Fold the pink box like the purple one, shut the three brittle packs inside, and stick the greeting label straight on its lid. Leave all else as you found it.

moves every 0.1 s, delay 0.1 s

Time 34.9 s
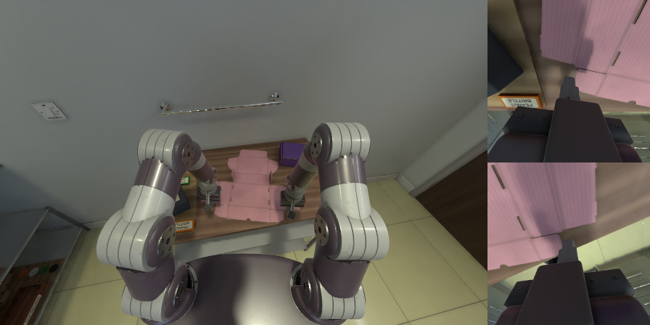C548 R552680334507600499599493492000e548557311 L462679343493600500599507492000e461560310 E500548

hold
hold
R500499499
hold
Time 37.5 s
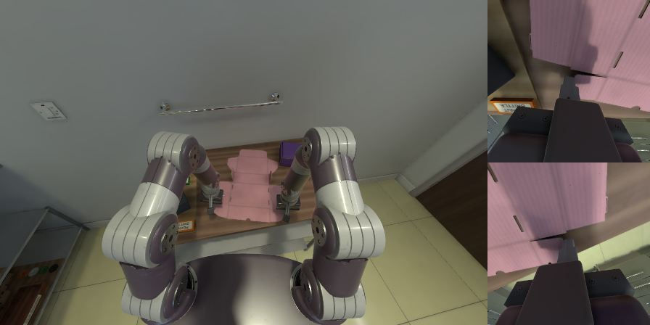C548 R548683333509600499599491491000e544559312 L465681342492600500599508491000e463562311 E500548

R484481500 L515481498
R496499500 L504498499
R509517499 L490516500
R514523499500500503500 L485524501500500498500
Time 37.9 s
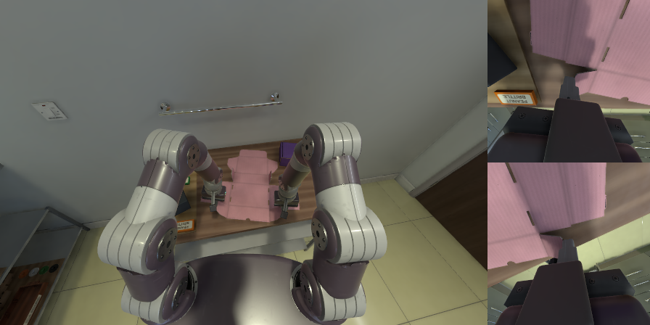C548 R547681334508600499599492491000e544558312 L465680343492600501599508491000e463561311 E500548

R513521498 L487522500500500497500
R507514498501500504500 L493514499500500496500
R499508498501500505500 L500507498500500496500
R494503499501500503500 L505502498500500497500
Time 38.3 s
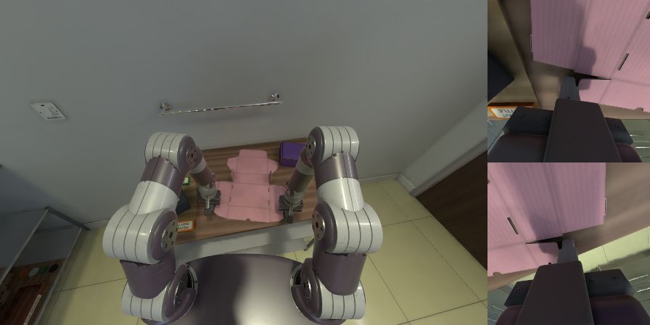C548 R550688333502600499600498491000e549563317 L462687342497600500600503491000e460565315 E500548

R492498500501500503500 L508498499500500496500
R491492499500500508500 L508493498499500492500
R492487500501500513500 L507487498499500487500
R487484501502500517500 L511484498499500484500
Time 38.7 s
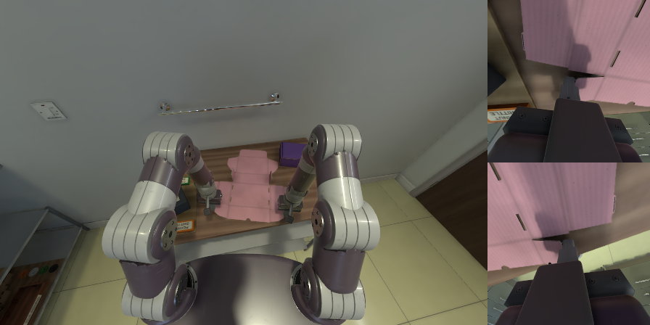C548 R547685333488599501599512490000e551561314 L466683342513599499599487491000e457564313 E500548

R483482501502500517500 L516483498499500484500
R478484502502500514500 L521484498499500486500
R475487503502500510500 L525487499499500490500
R473493502 L527494497
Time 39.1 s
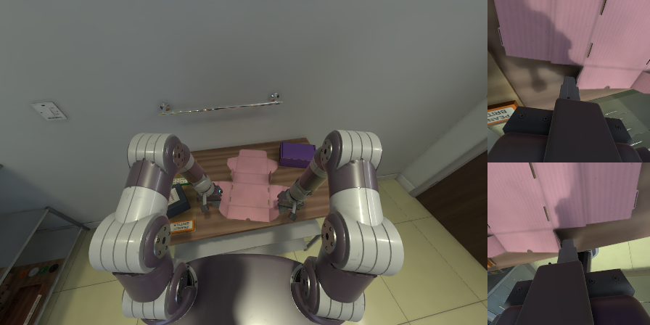C548 R537679334471596503595530491000e553559307 L476677342530595497595470492000e456562310 E500548

R472500502500500502500 L527501497500500498500
R473508502 L525508497
R476514502 L523514497
R482518501 L517518497
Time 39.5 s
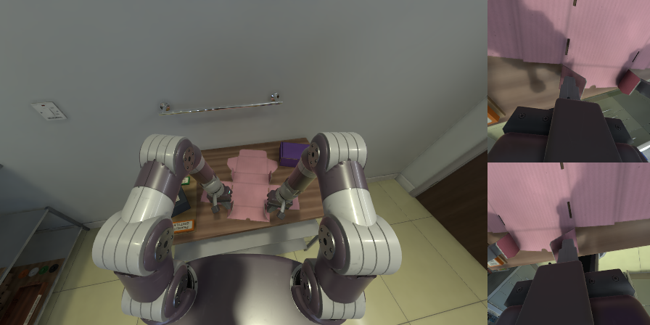C548 R526684335470595503595530490000e545562310 L487682341530595497595469492000e462564311 E500548

R489519500 L511519498
R495513500 L505513498
R500499499500500500510 L500499499
R500498499500500500505
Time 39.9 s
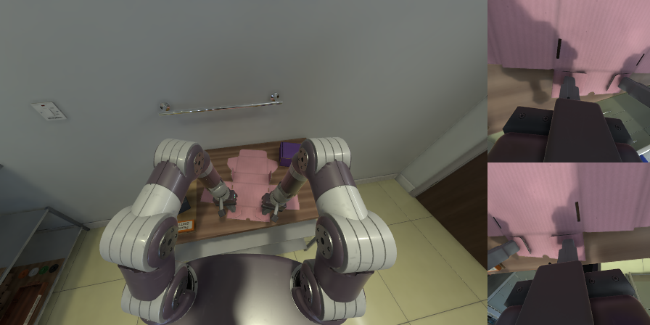C548 R524687335470595503595530490000e543566311 L488685340531595497595469492000e464568313 E500548

R500500500
hold
hold
hold
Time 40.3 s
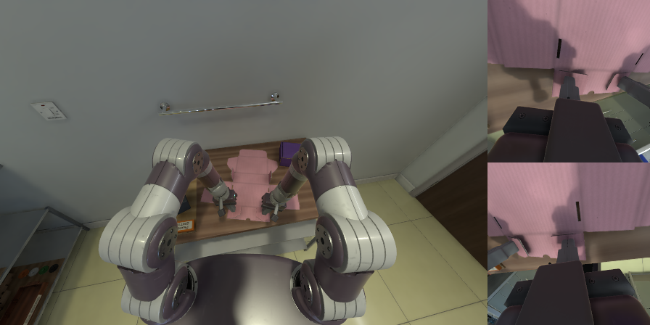C548 R524687335470595502595530490000e544566311 L488685340531595497595469492000e464568312 E500548

hold
R513486504500500497500 L489487506500500504500
R526474508500499494500 L476475513501501507500
R538476510500499490500 L465476517501501510500
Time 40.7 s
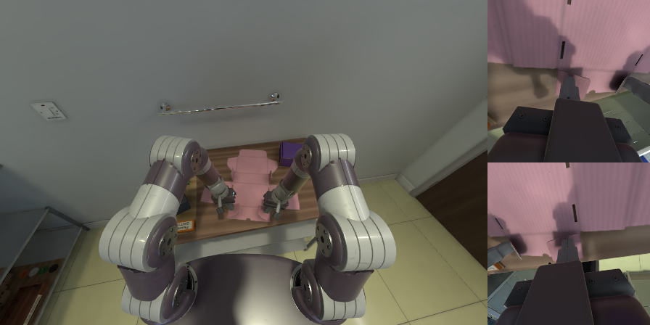C548 R530681337474597502596526491000e546560310 L483680343526597498596474491000e462563311 E500548

R547484511499500487500 L457484520501500513500
R552491514499501487500 L453491524501500513500
R553497516499501487500 L452497526501500512500
R551501519499500488500 L454501528501500511500
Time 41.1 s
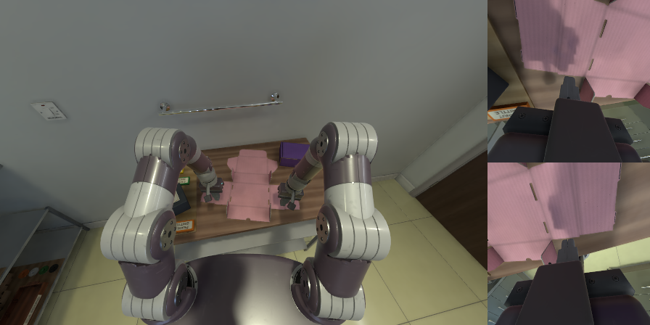C548 R553677344493600501599507491000e553556312 L461676355507600499599493490000e456561314 E500548

R550504520499500489500 L455504529501500511500
R550507521499500490500 L456506531502500510500
R546507521499500491500 L459507529502500509500
R528504513500500493500 L474505518501500506500
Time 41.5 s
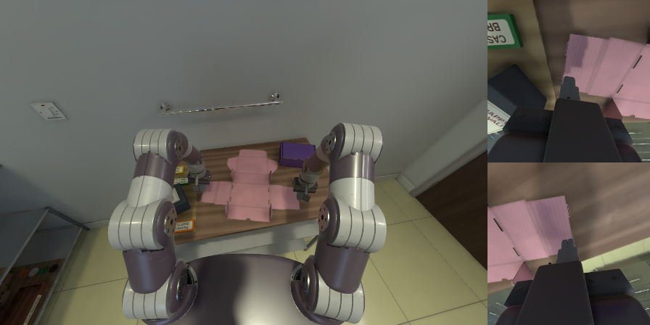C548 R573680353505600499599495491000e561562317 L444679367495600500599505490000e450568320 E500548

R510501504
hold
hold
hold
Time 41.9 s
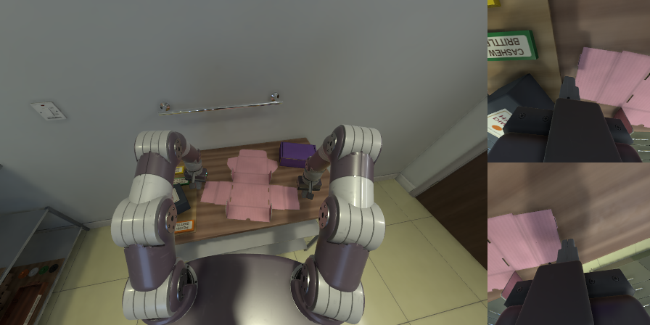C548 R574680354507600500599493491000e561563318 L443679368493600500599507490000e449569322 E500548

hold
R498510501 L500511500500499501500
R497521502 L500521500
R497522502 L501521500
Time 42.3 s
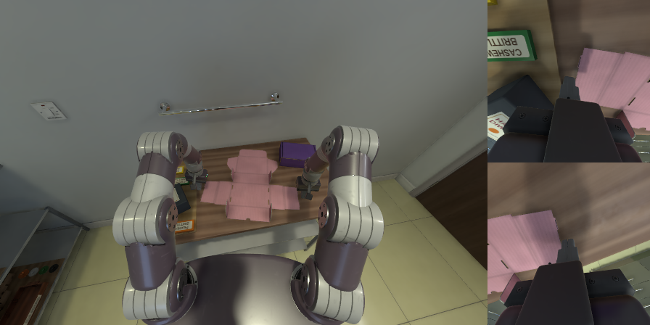C548 R573685355507600500599493491000e562567320 L443684368492600500599508491000e450573324 E500548

R497516500 L502516499
R495508499500500500500 L505508498
R493501499 L507500498
R494497499 L506496499
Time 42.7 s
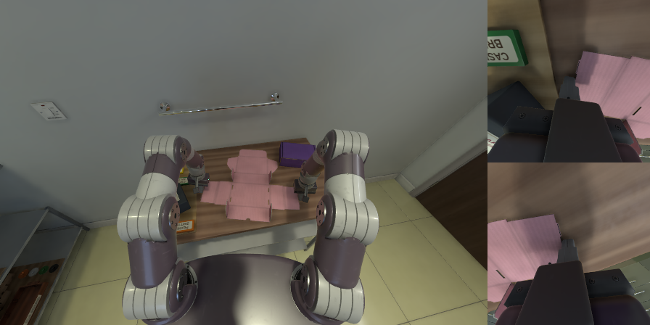C548 R571689355507600499599493491000e561570323 L445688368492600501599508491000e451575326 E500548

R496492499 L503491499
R494483500 L505483498
R491477499 L508478498
R487477499 L512477498
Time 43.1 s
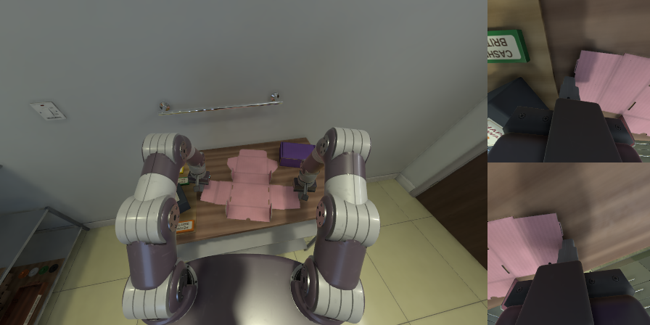C548 R570683355508600499599492491000e559565319 L446681368491600501599509491000e452571323 E500548

R485480500 L515479498
R484484500 L516484498
R486490500 L513491498
R501506499 L499506499
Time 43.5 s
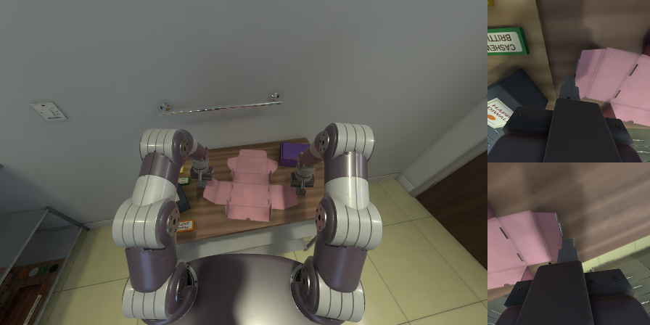C548 R565676356508600499599492491000e555561317 L451674368491600501599509491000e455566320 E500548

R515521498 L485520500
R519528497500500502500 L481528501500500498500
R515527498500500503500 L484527500500500497500
R508519498500500504500 L492518499500500496500
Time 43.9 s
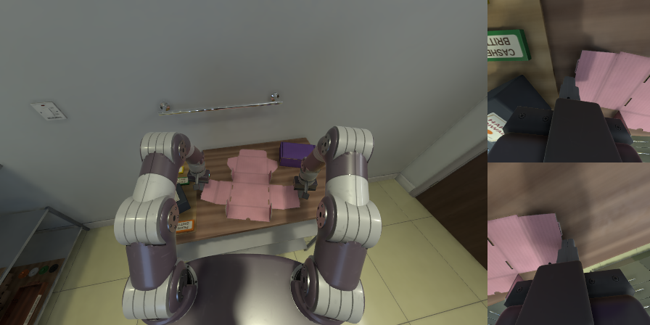C548 R572686355506600499599494491000e561568320 L444684368494600500599506491000e450573323 E500548

R501510498501500504500 L500510498500500496500
R495503498501500504500 L504504498500500496500
R493498499501500503500 L506498498500500497500
R492489500500500503500 L507488499500500497500
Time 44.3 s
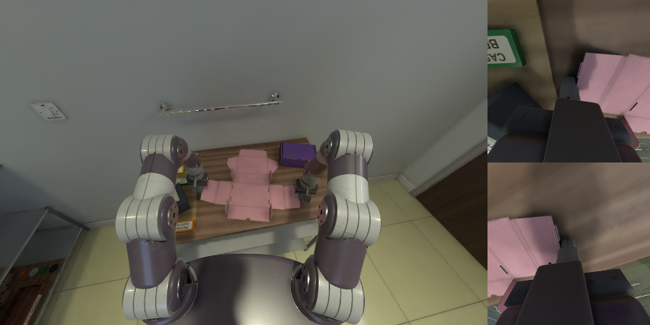C548 R571688355500600500600500491000e563569321 L445687368499600500600501491000e449575325 E500548

R492480500500500504500 L508480499500500496500
R490476500501500506500 L510477498500500495500
R487476500501500507500 L513476498499500493500
R483475500501500510500 L517475498499500490500
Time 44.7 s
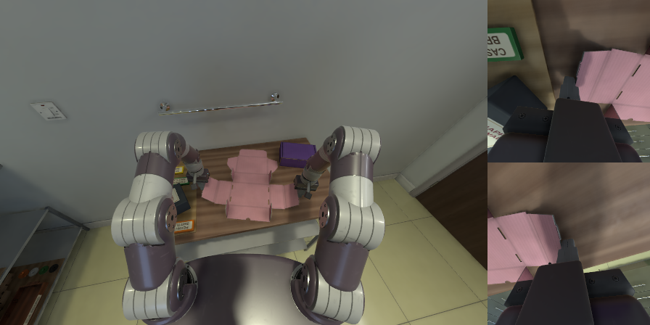C548 R567679355492600501599508491000e562563317 L450678367507600500599493491000e449568321 E500548

R479475501501500512500 L520475498499500488500
R476476502501499513500 L523476497499500487500
R473478502501499512500 L526478497499500487500
R471482501501500510500 L528483497499500490500
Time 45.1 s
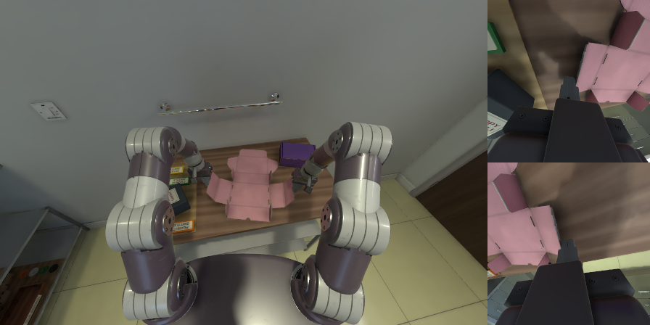C548 R556669356475597502596525492000e561558313 L460667366525597498597475492000e449563318 E500548

R470487501500500507500 L529487497499500494500
R469492502 L530492496
R468496502 L531496496500500498500
R468499502 L531499497500500499500
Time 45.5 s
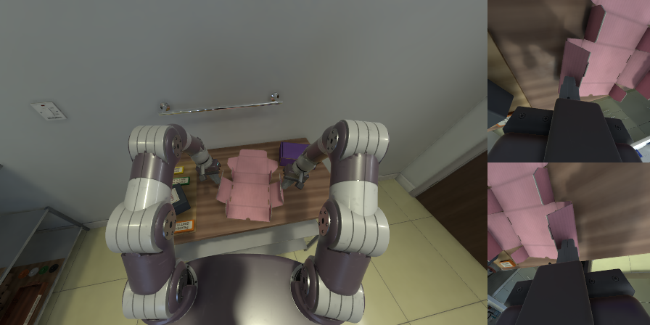C548 R541665358470595502595530491000e555556312 L475663365530595497595470492000e454561316 E500548

R469501502 L531501497
R469503502 L531503497
R474504501 L526504497
R496497499 L503497498
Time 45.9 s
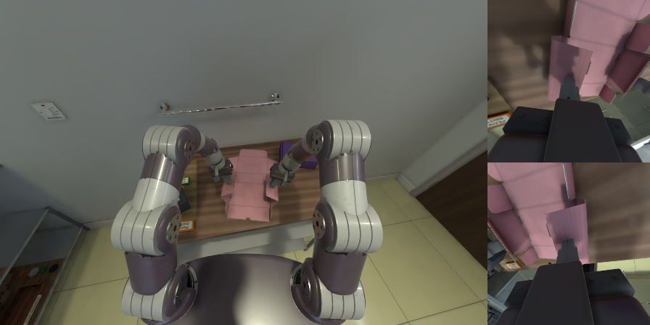C548 R530666359470595502595530491000e548557313 L486665364530595497595470492000e461562316 E500548

R520489497 L480489501
R531487496 L469487502500500500500
R534489496500500498500 L466490502500500502500
R534490496500500496500 L467490502500500503500
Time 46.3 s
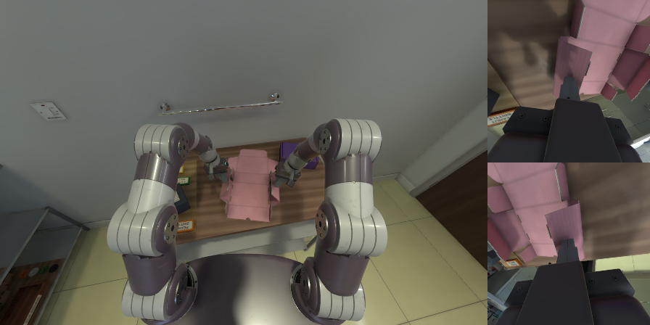C548 R541662358470595502595530491000e554554310 L475660365529596497595471492000e455560315 E500548

R533487496500500496500 L468487502500500504500
R528480496500500494500 L472480501501500506500
R523475497499500493500 L477476501501500507500
R514482497499500495500 L486483500
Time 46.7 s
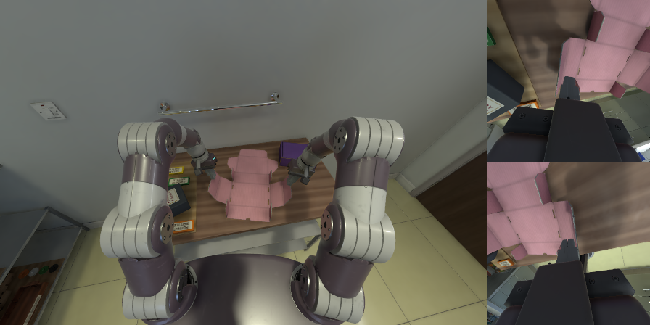C548 R554653356478598502597522491000e557550305 L462652367521598498597479492000e451556311 E500548

L495494500500500502500
hold
hold
hold
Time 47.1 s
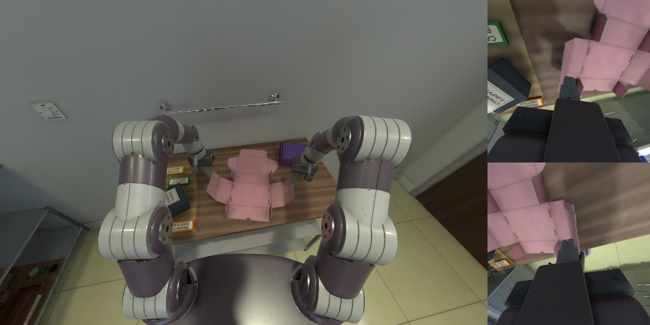C548 R554653356479598501597521491000e557549304 L462651366520598498598480492000e451555311 E500548

hold
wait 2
R500499499
R500498498
hold
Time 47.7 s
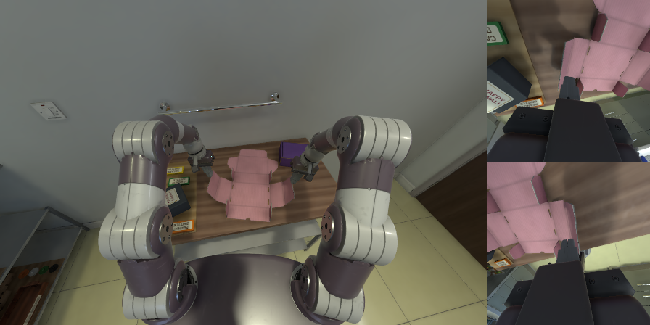C548 R555653356479598501597521491000e557549304 L462651366520598498598480492000e451555311 E500548

hold
hold
R486500500502485497540 L506500484499515502500
R472501501503470494540 L513501470499531504500
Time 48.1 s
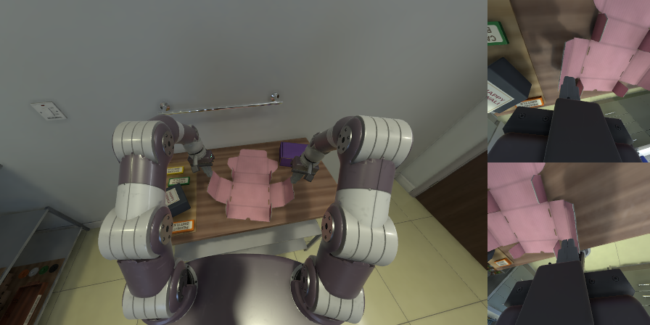C548 R552653356481598501598519500012e555549304 L463652364519598496597481483000e452554310 E500548

R468501501503465492540 L514500465499536504500
R468501502503465492535 L514501465498536504500
R468501503503465493500 L514501465497536504500
R469502503503465493500 L514502466497536504500
